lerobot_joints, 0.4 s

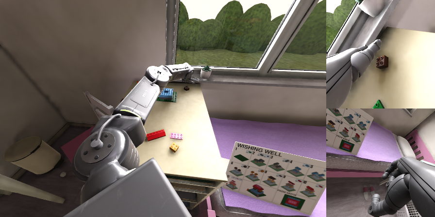R joints 117 104 -115 112 83 -57 2, 420 -469 887, 0 0 -100, 99 14 0, 22, tips 14 15 90, 13 63 92, 5 37 62, -8 34 55, -18 33 50. L joints 96 46 -120 37 91 -46 28, 656 561 868, -5 9 -99, -85 -53 0, 23, tips 51 -85 62, 22 -118 84, 4 -124 91, -15 -115 88, -34 -97 78. Torso joints 622. Base. Head 55 41. Camera 101 69 1300, 43 62 -66, 82 -57 0
{"right_j1.pos": 117.4, "right_j2.pos": 104.0, "right_j3.pos": -115.3, "right_j4.pos": 112.3, "right_j5.pos": 83.4, "right_j6.pos": -56.7, "right_j7.pos": 1.8, "right_grip.pos": 27, "right_thumb_x.pos": 14.1, "right_thumb_y.pos": 15.5, "right_thumb_z.pos": 90.3, "right_index_x.pos": 13.4, "right_index_y.pos": 63.5, "right_index_z.pos": 91.6, "right_middle_x.pos": 5.3, "right_middle_y.pos": 36.5, "right_middle_z.pos": 61.9, "right_ring_x.pos": -8.3, "right_ring_y.pos": 33.7, "right_ring_z.pos": 55.5, "right_little_x.pos": -18.2, "right_little_y.pos": 32.7, "right_little_z.pos": 49.7, "left_j1.pos": 96.4, "left_j2.pos": 46.5, "left_j3.pos": -120.2, "left_j4.pos": 37.2, "left_j5.pos": 91.1, "left_j6.pos": -46.2, "left_j7.pos": 27.8, "left_grip.pos": 28, "left_thumb_x.pos": 51.2, "left_thumb_y.pos": -85.5, "left_thumb_z.pos": 62.1, "left_index_x.pos": 21.7, "left_index_y.pos": -118.0, "left_index_z.pos": 83.9, "left_middle_x.pos": 3.6, "left_middle_y.pos": -123.7, "left_middle_z.pos": 90.6, "left_ring_x.pos": -14.6, "left_ring_y.pos": -115.4, "left_ring_z.pos": 88.5, "left_little_x.pos": -34.5, "left_little_y.pos": -97.0, "left_little_z.pos": 77.6, "t1.pos": 622.2, "forward.pos": 0.0, "left.pos": 0.0, "turn_left.pos": 0.0, "pan.pos": 54.9, "tilt.pos": 41.2}

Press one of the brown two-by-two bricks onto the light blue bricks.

{"right_j1.pos": 117.4, "right_j2.pos": 104.0, "right_j3.pos": -115.4, "right_j4.pos": 112.3, "right_j5.pos": 83.4, "right_j6.pos": -56.7, "right_j7.pos": 1.8, "right_grip.pos": 28, "right_thumb_x.pos": 14.0, "right_thumb_y.pos": 15.4, "right_thumb_z.pos": 90.3, "right_index_x.pos": 13.1, "right_index_y.pos": 63.5, "right_index_z.pos": 91.5, "right_middle_x.pos": 5.4, "right_middle_y.pos": 36.7, "right_middle_z.pos": 61.4, "right_ring_x.pos": -8.4, "right_ring_y.pos": 33.7, "right_ring_z.pos": 55.0, "right_little_x.pos": -18.0, "right_little_y.pos": 32.7, "right_little_z.pos": 49.4, "left_j1.pos": 93.9, "left_j2.pos": 45.7, "left_j3.pos": -119.5, "left_j4.pos": 35.4, "left_j5.pos": 91.7, "left_j6.pos": -44.7, "left_j7.pos": 27.3, "left_grip.pos": 30, "left_thumb_x.pos": 46.3, "left_thumb_y.pos": -87.0, "left_thumb_z.pos": 62.8, "left_index_x.pos": 22.0, "left_index_y.pos": -120.4, "left_index_z.pos": 81.5, "left_middle_x.pos": 3.5, "left_middle_y.pos": -128.1, "left_middle_z.pos": 86.1, "left_ring_x.pos": -14.5, "left_ring_y.pos": -121.4, "left_ring_z.pos": 82.2, "left_little_x.pos": -33.1, "left_little_y.pos": -103.0, "left_little_z.pos": 72.0, "t1.pos": 622.1, "forward.pos": 0.0, "left.pos": 0.0, "turn_left.pos": 0.0, "pan.pos": 54.9, "tilt.pos": 41.2}
